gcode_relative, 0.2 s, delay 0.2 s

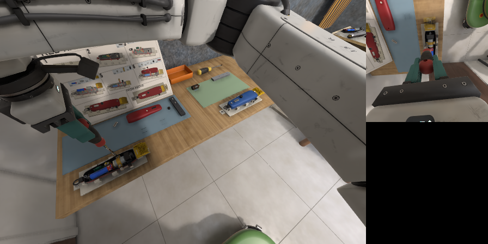R 749 294 1058, 0 -1 -100, -99 -14 0, 31. Base. Head -28 54. Camera 506 161 1303, 51 -27 -81, -47 -88 0

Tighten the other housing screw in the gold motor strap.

G91 G1 X0.7 Y-0.4 Z-0.1 A-0.3 B0.0 C-24.9 S21.2
